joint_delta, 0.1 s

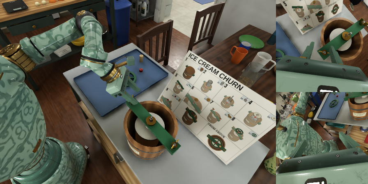R joints 85 58 -26 113 -76 111 -37, 355 -190 347, -15 82 -55, 93 -7 -37, 110. L joints 119 43 -91 114 -141 97 42, 574 169 207, 64 -1 -77, -3 -100 0, 52. Torso joints 263. Base. Camera 607 -191 686, -4 62 -78, 99 11 4

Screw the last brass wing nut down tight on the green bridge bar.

R500500500501500499501500 L499482499504493509517501 B500500500
